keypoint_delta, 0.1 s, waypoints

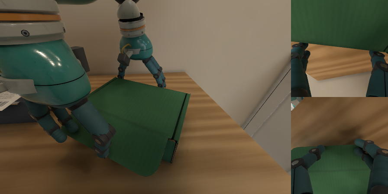R -103 160 110, -1 100 1, -91 -1 42, 64, tips 0 -41 146, 12 40 147, -12 40 147. L -16 172 331, 9 98 18, -93 2 36, 126, tips 0 75 145, 12 -74 146, -12 -74 147. Base. Head 12 35. Camera 240, 0 57 82, 100 0 0

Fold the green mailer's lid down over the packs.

R516523498469507514479488510t500501500i500500500m500499500 L499500501501502500501500500t500501500i500500500m500500499 B500500500 E500500
